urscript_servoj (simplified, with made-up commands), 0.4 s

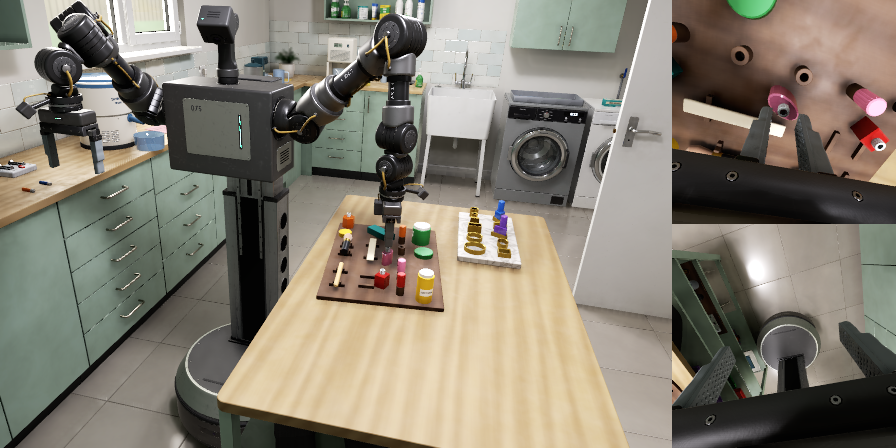R joints 132 -1 -127 67 -75 53 151, 586 -93 323, 0 0 -100, 0 -100 0, 110. L joints -18 138 -54 135 -7 1 40, 212 550 84, 0 0 -100, 97 24 0, 26. Torso joints 728. Base. Camera 1441 753 665, -88 -25 -40, -29 96 3
right: servoj([2.3017, -0.0240, -2.2173, 1.1636, -1.3056, 0.9199, 2.6347])
right: rq_move(0)
left: servoj([-0.3170, 2.4112, -0.9359, 2.3528, -0.1284, 0.0097, 0.7055])
left: rq_move(195)
set_torso([0.728])
set_base([0.000, 0.000, 0.0000])

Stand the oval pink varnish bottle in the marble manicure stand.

left: servoj([-0.3045, 2.3808, -0.9248, 2.3473, -0.1589, -0.0037, 0.7004])
set_base([0.000, 0.000, 0.0001])
